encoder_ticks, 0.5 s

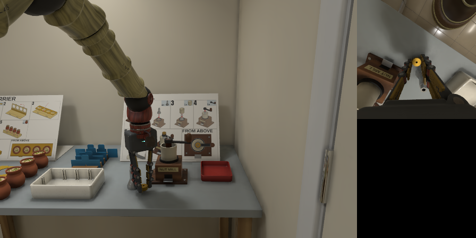R joints 0 18 34 81 0 47 -50, 639 -2 36, 0 0 -100, -76 65 0, 25. Torso joints 115. Camera -50 -372 444, 91 32 -25, 33 -94 -2
2051,2255,2429,2966,2050,2588,1479,25,115

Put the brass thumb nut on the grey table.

2052,2262,2433,2964,2050,2580,1478,15,115
